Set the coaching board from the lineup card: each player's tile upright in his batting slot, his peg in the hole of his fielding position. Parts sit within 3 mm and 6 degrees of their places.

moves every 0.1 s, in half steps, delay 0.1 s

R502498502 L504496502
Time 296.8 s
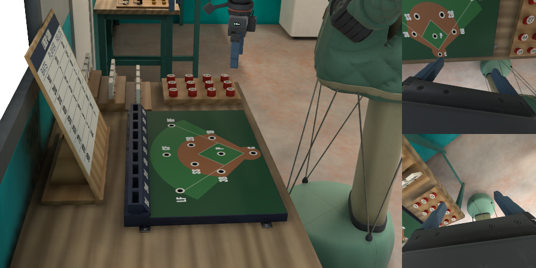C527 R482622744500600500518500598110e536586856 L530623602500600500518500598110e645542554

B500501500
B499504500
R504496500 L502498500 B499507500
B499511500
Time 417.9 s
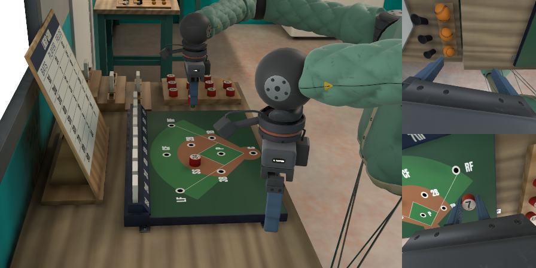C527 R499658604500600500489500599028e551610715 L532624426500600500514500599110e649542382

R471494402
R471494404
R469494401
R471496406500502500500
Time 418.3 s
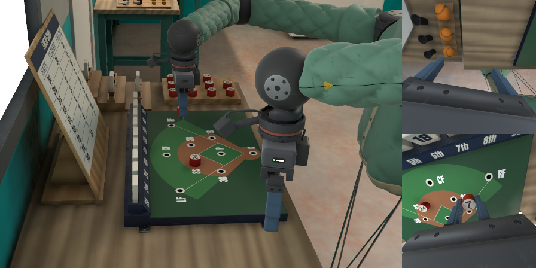C527 R492658581500600500489500599028e535610696 L532623426500600500514500599110e649542383

R474498412
R477500424
R484502443
R489506459
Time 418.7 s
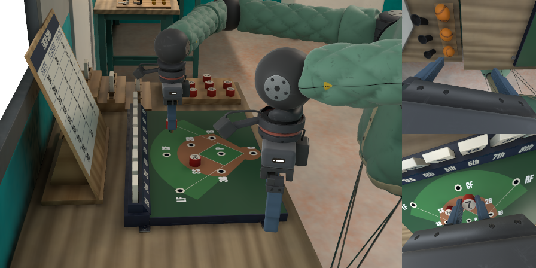C527 R486658563501600500490500600028e526610681 L532624426500600500514500599110e649542383

R494510477
R499510492
R502508498
R502508502
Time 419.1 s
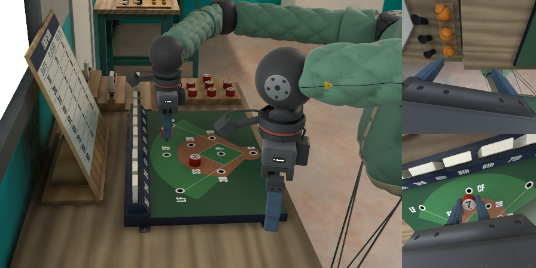C527 R484661558500600500490500600028e525612677 L532623426500600500514500599110e649542383

R502504502
hold
hold
hold
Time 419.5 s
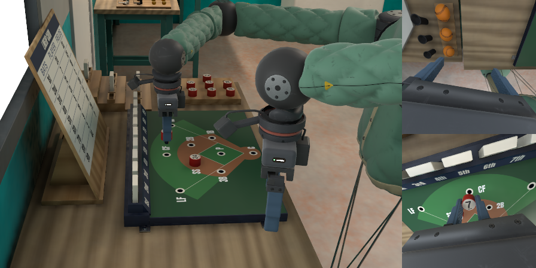C527 R484662558500600500490500600028e525612677 L532623426500600500514500599110e649542383

hold
R504496504
hold
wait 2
R504512502
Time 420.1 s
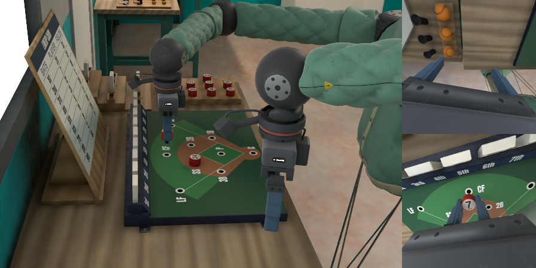C527 R484662558500600500490500600028e525612678 L532623426500600500514500599110e649542383

R504526502
R502532502
R502534500
R502532500e498512496
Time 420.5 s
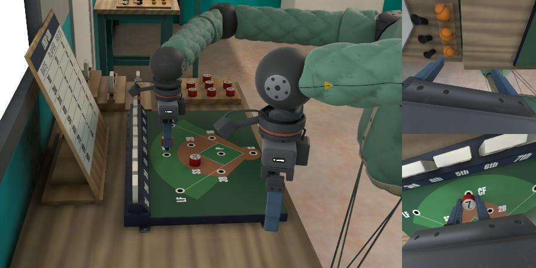C527 R485669558501600500490500600028e525616678 L532623426500600500514500599110e649542383

R502528502e498514494
R502518502e498514494
R504512502
hold
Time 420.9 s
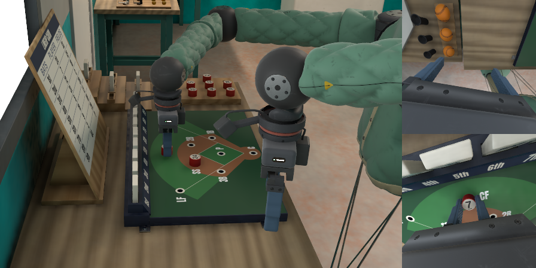C527 R484674558500600500490500600028e525618678 L532623426500600500514500599110e649542383

hold
R504498500
hold
R504498500500500500518
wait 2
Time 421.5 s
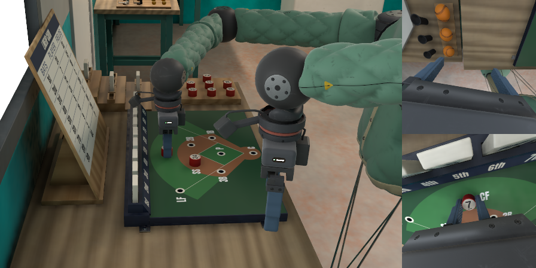C527 R485674558500600500490500600047e525618678 L532623426500600500514500599110e649542383

R502496502
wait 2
R502492502
R502478502
R504464504
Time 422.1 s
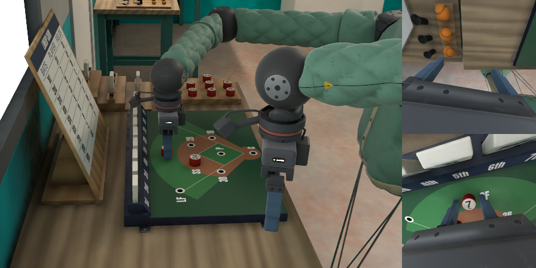C527 R485673558500600500490500600046e525617678 L532623426500600500514500599110e649542383

R507458519
R511458539
R519464570
R523478592
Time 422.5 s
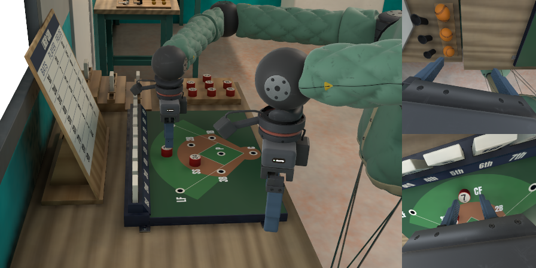C527 R486665564500600500490500600046e529613686 L532623426500600500514500599110e649542383

R526488604
R529494602
R527496602
R526496604
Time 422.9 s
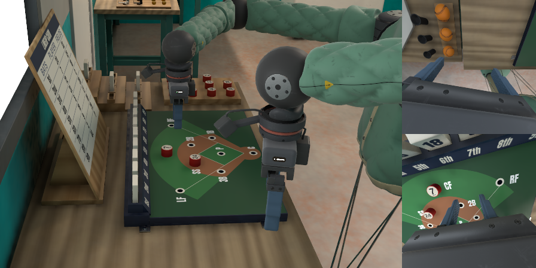C527 R492663586500600500490500600046e542613705 L532623426500600500514500599110e649542383

R528496604
R529496602e571494575
R526496604
R526496604
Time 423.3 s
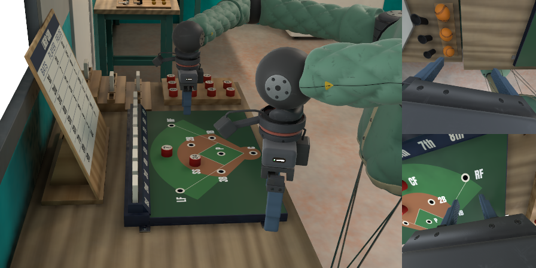C527 R497663609500600500490500600046e559612723 L532623426500600500514500599110e649542383

R527498602500498500500
R527498602
R529496602e582492554
R527496602
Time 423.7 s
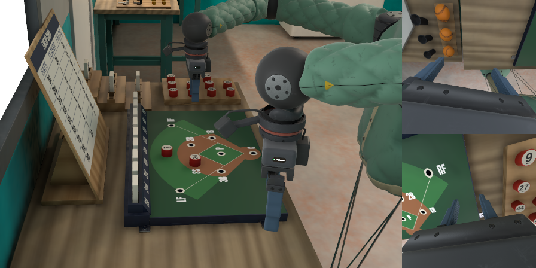C527 R503663632500600499489501599046e578611737 L532623426500600500514500599110e649543382

R526496606
R528496606
R529498602
R527500600e580496530
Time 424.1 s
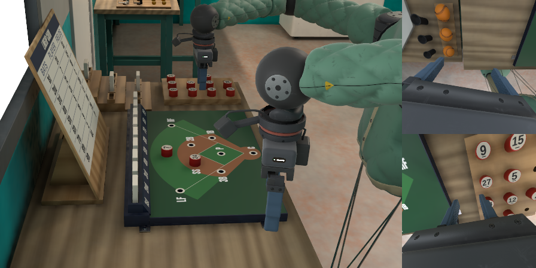C527 R509662655500600499489501599046e599611747 L532623426500600500514500599110e649543382

R522502588e570492525
R520504578
R518508561
R513508545
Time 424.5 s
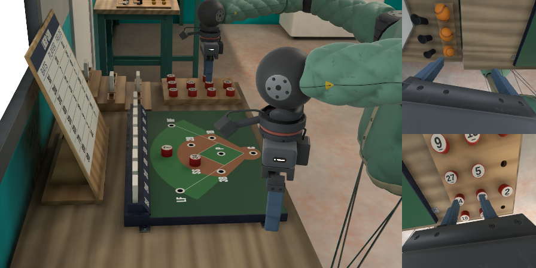C527 R514663673500600499489501599046e614610752 L532623426500600500514500599110e649542382

R506510527
R503510512
hold
hold
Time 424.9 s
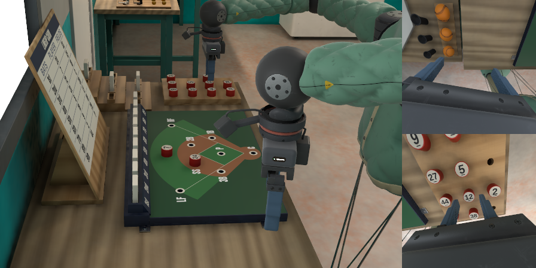C527 R515666679500600500489500599046e617610752 L532623426500600500514500599110e648542382

hold
hold
hold
R500498498
hold
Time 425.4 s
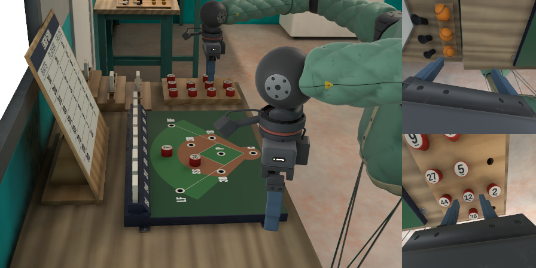C527 R515666678500600500489500599046e617610752 L532623426500600500514500599110e648542382

R502498498
hold
hold
R502512502
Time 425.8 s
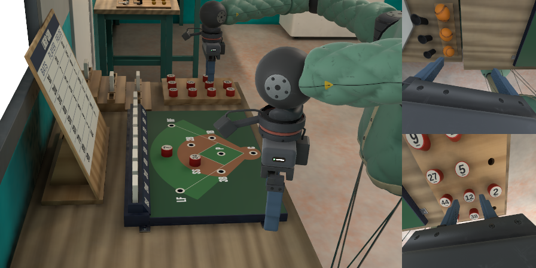C527 R515666678500600500489500599046e617610752 L532623426500600500514500599110e648542382

R502526502
R502532502
R500530500
R502520500
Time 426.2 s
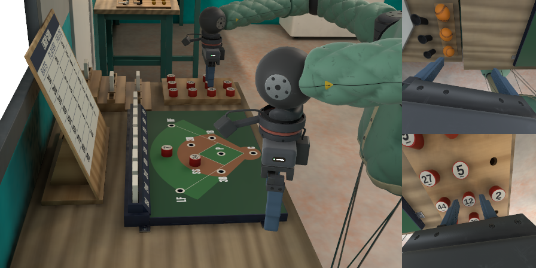C527 R515673678500600500489500599046e617612752 L532623426500600500514500599110e648542382

R504512500
hold
hold
R500496500500500500460
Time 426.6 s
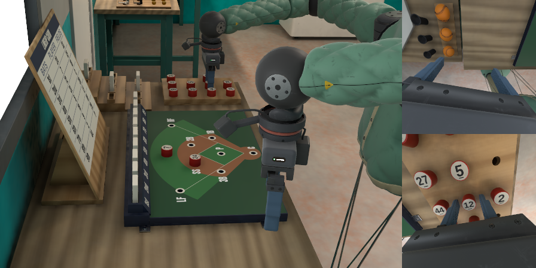C527 R515674678500600500489500599046e617613752 L532623426500600500514500599110e648542382

R500498500500500500460
R502498500500500500460
R502498500500500500460
hold
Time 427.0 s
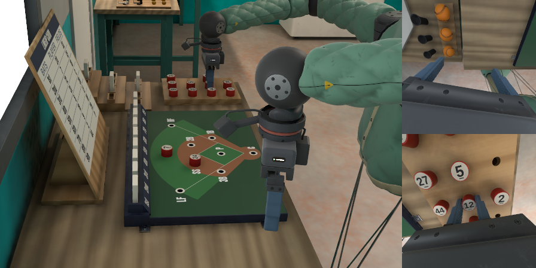C527 R515675678500600500489500599028e617613752 L532623426500600500514500599110e648542382

hold
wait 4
R502480500
R502464500
R503454492
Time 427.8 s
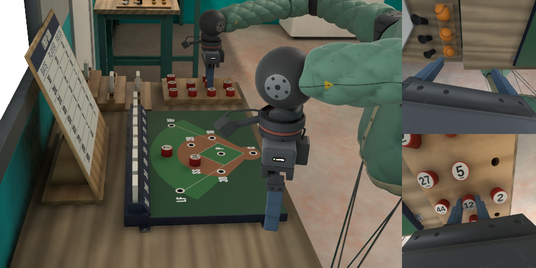C527 R515671678500600500489500599028e617612752 L532623426500600500514500599110e648542382

R504450478e482486497
R502456450e459486489
R502466422e437492481
R501478404e427500479
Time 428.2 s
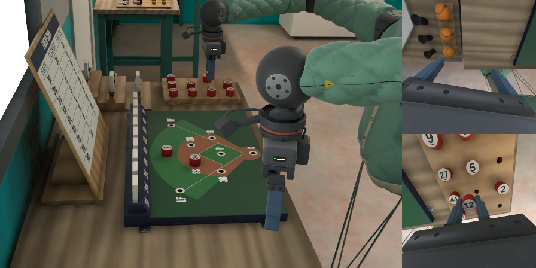C527 R515662667500600500489500599028e610609750 L533623426500600500514500599110e648542382

R501486400e422500474
R503492400
R504492396
R504490396
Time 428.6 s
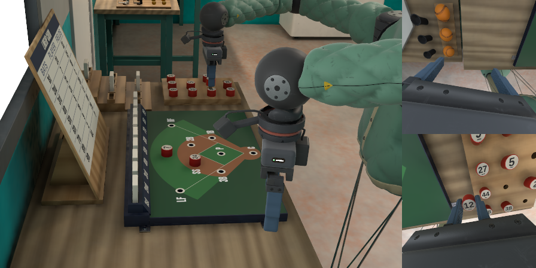C527 R515660645500600500489500599028e592610744 L532623426500600500514500599110e648542382

R503492398
R503494398e411498451
R503494400
R503492398
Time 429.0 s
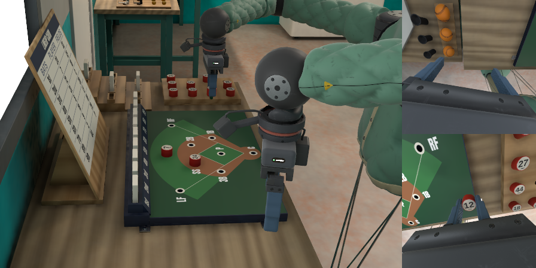C527 R515659622500600500489500599028e573610733 L532623426500600500514500599110e649542382

R503492402
R503492402e417498434
R503494406
R502496412
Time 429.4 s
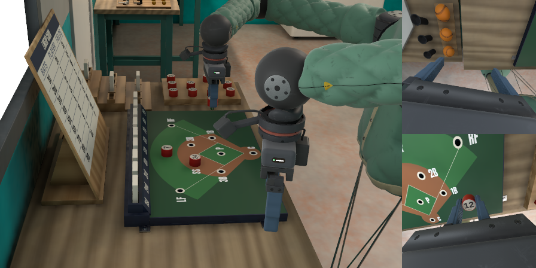C527 R515658600500600500489500599028e555609719 L532623426500600500514500599110e649542382

R502500424
R502504442
R503506458
R504508476
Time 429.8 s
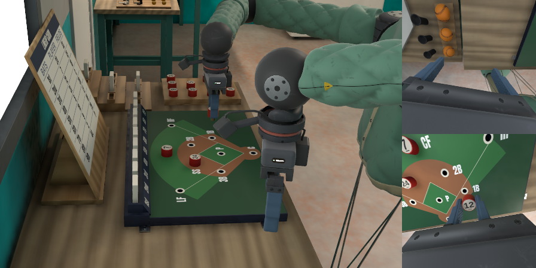C527 R515659586500600500489500599028e544611708 L532623426500600500514500599110e649542383

R503510492
R502510500
R502508502
R502504500
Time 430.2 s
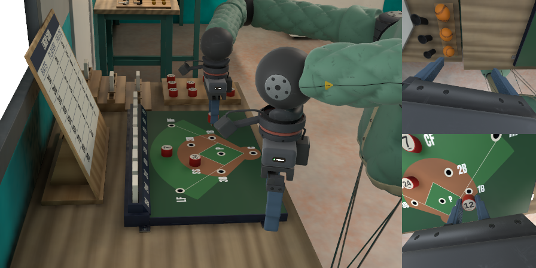C527 R515662584500600500489500599028e544612707 L532623426500600500514500599110e649542383

R502500500
hold
hold
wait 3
R504498504
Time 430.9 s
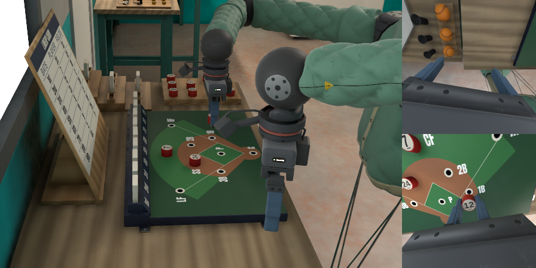C527 R515662584500600500489500599028e543612707 L532623426500600500514500599110e649542383

hold
R502496502500502500500
hold
hold
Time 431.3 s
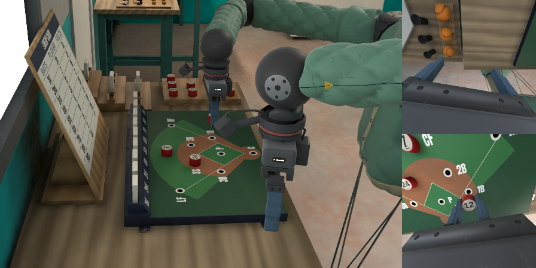C527 R515662585500600500490500600028e544612707 L532623426500600500514500599110e649542383

R502512500
R502526500
R502532500e498514498
R502534500
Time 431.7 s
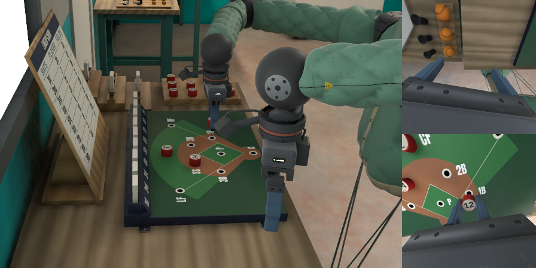C527 R515667584500600500490500600028e544615707 L532623426500600500514500599110e649542382

R502532502
R502528502
R502520502
R502512500
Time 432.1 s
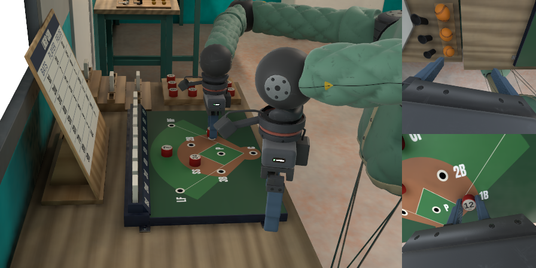C527 R515674584500600500490500600028e544618707 L532623426500600500514500599110e649542382

R502504500
hold
hold
R502498502500500500518
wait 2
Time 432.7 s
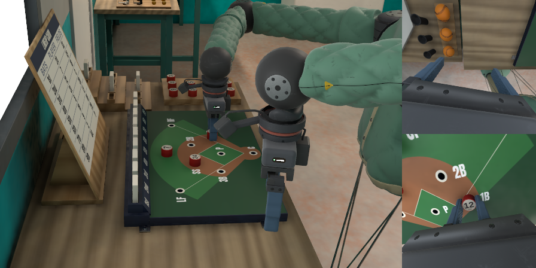C527 R515675584500600500490500600028e544618707 L532623426500600500514500599110e649542382

hold
hold
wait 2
R502494500
R502486500
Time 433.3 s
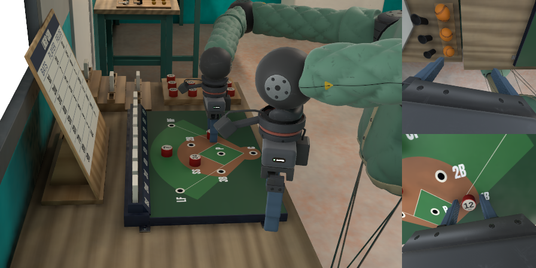C527 R515674584500600500490500600046e544618707 L532623426500600500514500599110e649542382

R502472502
R499460512
R494454528
R488460551
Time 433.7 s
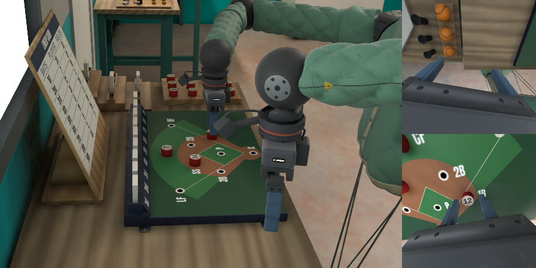C527 R514667587500600500490500600046e545614709 L532623426500600500514500599110e649542382

R478470579
R471482596
R471492600e560492559
R470496602e562492557
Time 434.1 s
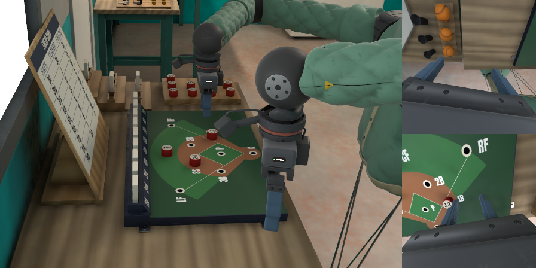C527 R508663606500600500490500600046e558612722 L532623426500600500514500599110e649542383

R471496598e557498546
R468496602e559498546
R468498604e555496540
R468498602
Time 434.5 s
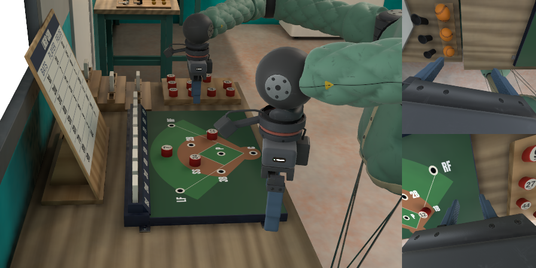C527 R501663628501600500490500600046e572611733 L532624426500600500514500599110e649542382

R469494600
R470498602
R470496602500498502500
R470496602
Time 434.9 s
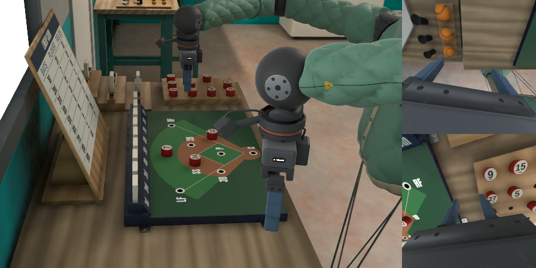C527 R494662651500600499489501599046e584611740 L532623426500600500514500599110e649542382

R470496602e533496516
R468498604e525494512
R471498598502500500500e523498512
R473502594e519500509
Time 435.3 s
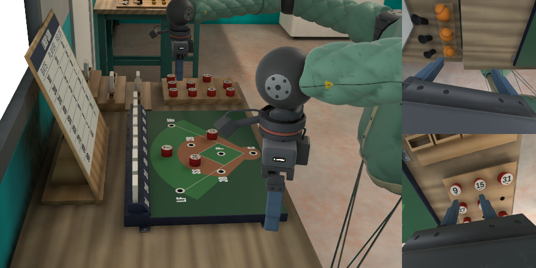C527 R487662673500600500489500599046e592610744 L532624426500600500514500599110e649542382

R476500582
R479502571
R484508553
R489510535
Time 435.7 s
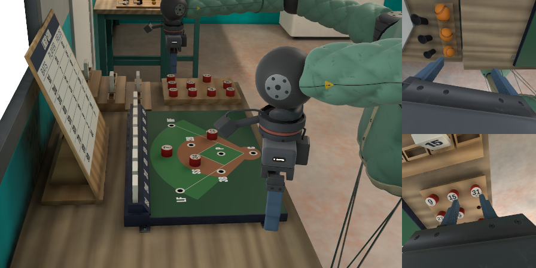C527 R482664689500600500489500599046e595610745 L532623426500600500514500599110e649543382

R497512516
R500508506
R502502500
hold
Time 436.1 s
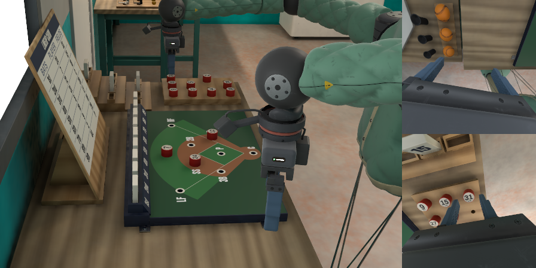C527 R481666691500600500489500599046e595611745 L532623426500600500514500599110e649543382

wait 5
R502498500
hold
hold
R502512500
R502526500
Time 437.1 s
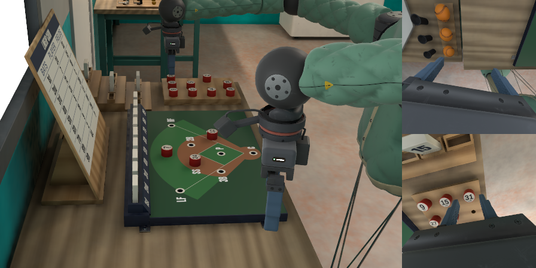C527 R481667691500600500489500599046e595611745 L532623426500600500514500599110e649543382

R502532500
R502528502
R500520502
R502512500
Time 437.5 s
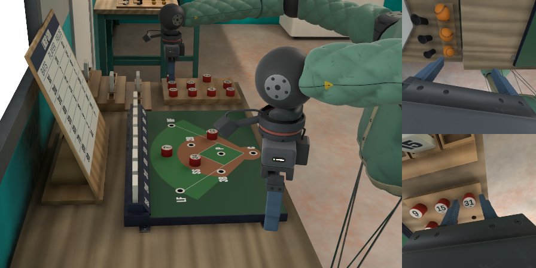C527 R481674691500600500489500599046e595613745 L532623426500600500514500599110e649543382

hold
R502498500
R502498500500500500460
R502498500500500500460
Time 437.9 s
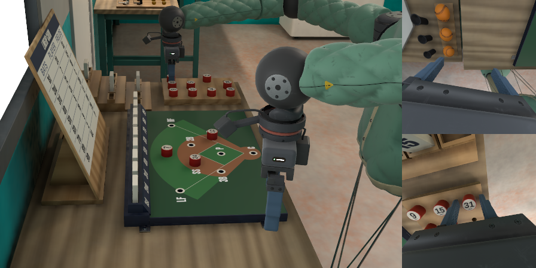C527 R481675691500600500489500599044e595614745 L532623426500600500514500599110e649543382

R502498500500500500460
R502496500500500500490
R502496500500500500490
R502498500500500502490
hold
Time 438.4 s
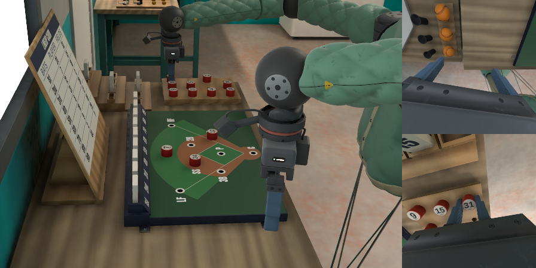C527 R481675690500600500489500599028e595614745 L532623426500600500514500599110e649543382

hold
hold
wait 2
R502478502
R502460500
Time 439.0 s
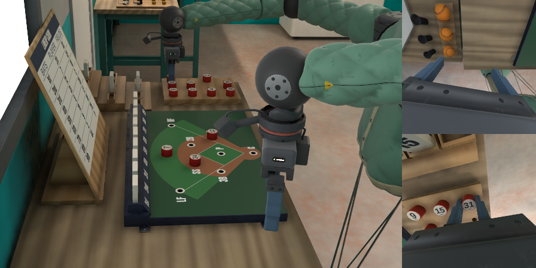C527 R481673691500600500489500599028e595613745 L532623426500600500514500599110e649543382

R507450488
R516450473e488484495
R528458446e488486495
R540468419e482488493
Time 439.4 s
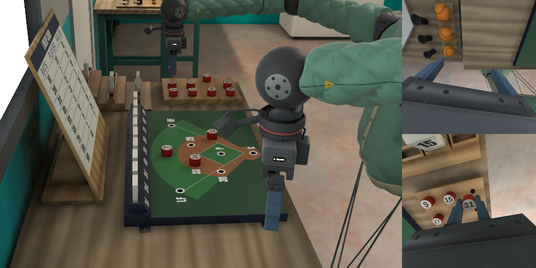C527 R484663684499600500489500599028e595610745 L532623426500600500514500599110e649542382

R549482405
R552488400
R549494401
R552496400
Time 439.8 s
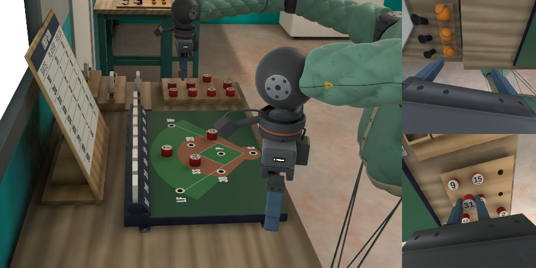C527 R495661662499600501489499599028e591610744 L532623426500600500514500599110e649543382

R551494401
R549492401e459498481
R549494403e450496472
R549494403e448500470
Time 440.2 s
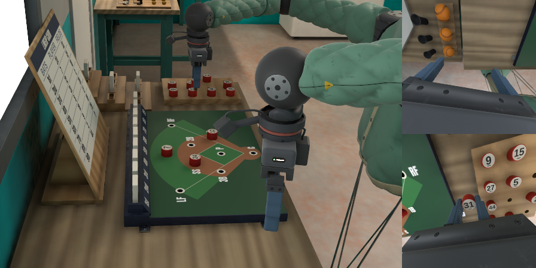C527 R506660640499600501489499599028e583609739 L532623426500600500514500599110e649542382

R551494403e444504468 Le486502497
R549494403e439500461
R551498401e433506455
R549490401e431498453
